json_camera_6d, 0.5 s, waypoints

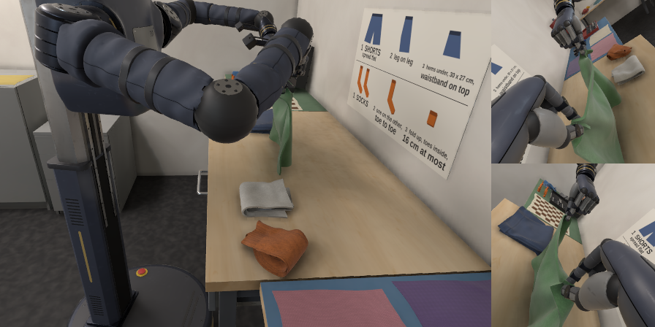R 107 -212 902, 1 69 72, 13 -72 69, 0, tips 17 40 125, 16 55 126, 7 45 63, -11 43 56, -22 42 51. L 95 -320 1118, 6 99 13, -28 -10 95, 0, tips 13 -38 125, 16 -54 126, 6 -45 63, -10 -43 56, -22 -42 51. Base. Camera 624, 4 -89 -45
{"right": {"position": [0.107, -0.212, 0.902], "rotation": [-0.991, -0.092, 0.096, 0.133, -0.715, 0.686], "gripper": 0.000, "thumb": [0.017, 0.040, 0.125], "index": [0.016, 0.055, 0.126], "middle": [0.007, 0.045, 0.063], "ring": [-0.011, 0.043, 0.056], "little": [-0.022, 0.042, 0.051]}, "left": {"position": [0.095, -0.320, 1.118], "rotation": [-0.957, 0.092, -0.275, -0.284, -0.104, 0.953], "gripper": 0.000, "thumb": [0.013, -0.038, 0.125], "index": [0.016, -0.054, 0.126], "middle": [0.006, -0.045, 0.063], "ring": [-0.010, -0.043, 0.056], "little": [-0.022, -0.042, 0.051]}, "base": [0.000, 0.000, 0.000]}

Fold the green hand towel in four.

{"right": {"position": [0.160, -0.188, 0.917], "rotation": [-0.991, -0.089, 0.098, 0.132, -0.716, 0.685], "gripper": 0.000, "thumb": [0.019, 0.071, 0.109], "index": [0.022, 0.024, 0.109], "middle": [0.007, 0.044, 0.063], "ring": [-0.011, 0.043, 0.056], "little": [-0.022, 0.042, 0.051]}, "left": {"position": [0.148, -0.297, 1.133], "rotation": [-0.974, 0.068, -0.215, -0.222, -0.109, 0.969], "gripper": 0.000, "thumb": [0.019, -0.070, 0.109], "index": [0.023, -0.020, 0.108], "middle": [0.006, -0.044, 0.063], "ring": [-0.011, -0.042, 0.056], "little": [-0.021, -0.041, 0.051]}, "base": [0.000, 0.000, 0.000]}
